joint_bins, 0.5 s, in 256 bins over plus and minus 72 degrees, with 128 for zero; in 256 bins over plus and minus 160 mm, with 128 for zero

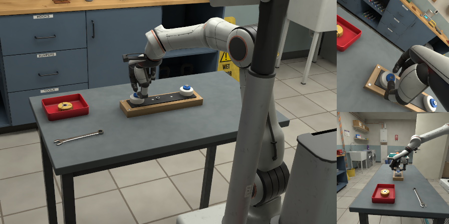R joints -12 11 100 -24 38 11, 686 127 67, 0 -1 -100, 100 0 0, 14, tips 25 42 155, 24 92 157, 9 61 106, -14 57 93, -30 56 84. Torso joints 376. Camera -654 622 791, 79 -37 -49, -39 -92 6

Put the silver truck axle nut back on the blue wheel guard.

146 123 129 164 129 71 18 128 128 128 128 126 128 128 128 128 128 128 128 128 128 128 128
